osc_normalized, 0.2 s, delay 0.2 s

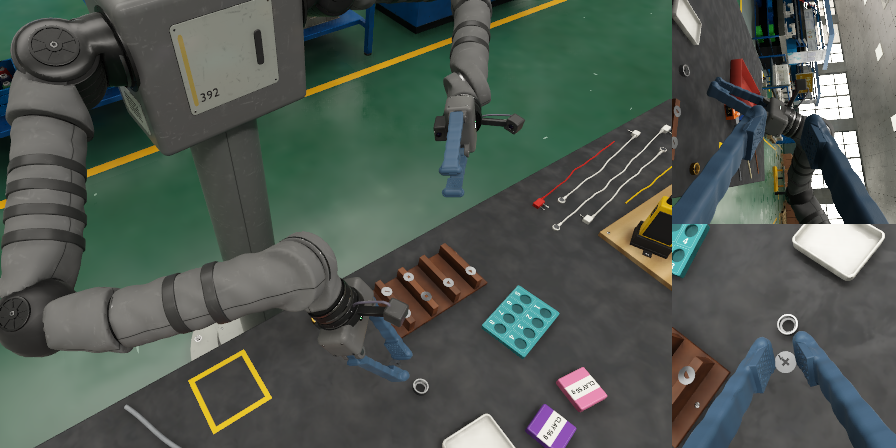R 605 -45 916, 43 39 -82, 62 -78 -4, 18. L 470 178 1069, 60 -80 -3, -20 -18 96, 33. Camera 798 -317 1600, -52 41 -75, 61 79 0

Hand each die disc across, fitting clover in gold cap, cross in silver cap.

[0.000, 0.000, 0.000, 0.000, 0.000, 0.000, 0.78, 0.000, 0.000, 0.000, 0.000, 0.000, 0.000, 0.47]
